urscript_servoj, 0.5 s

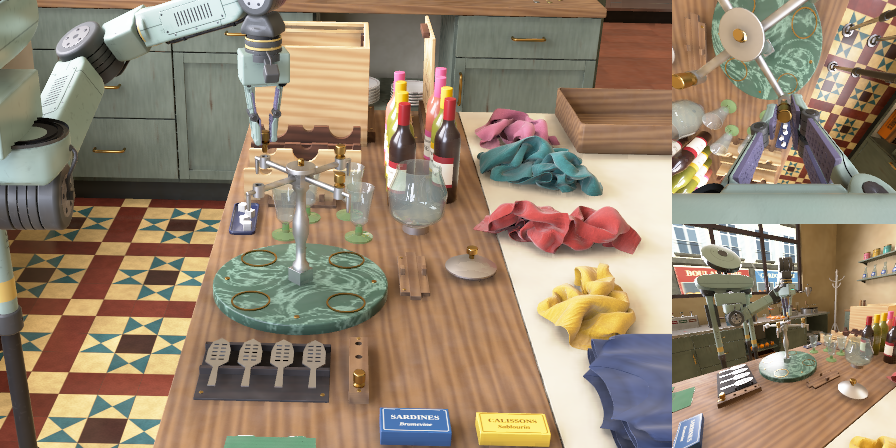R joints -91 110 63 103 63 110 54, 572 245 282, 0 0 -100, -97 -25 0, 16. Torso joints 618. Base. Camera 708 -1403 858, 0 91 -42, 100 1 2
servoj([-1.5958, 1.9119, 1.1046, 1.7965, 1.1046, 1.9154, 0.9507])
rq_move(220)
set_torso([0.618])
set_base([0.000, 0.000, 0.0000])

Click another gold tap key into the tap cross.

servoj([-1.6038, 1.8925, 1.1180, 1.8253, 1.1193, 1.8986, 0.9438])
rq_move(254)
set_base([0.000, 0.000, 0.0001])
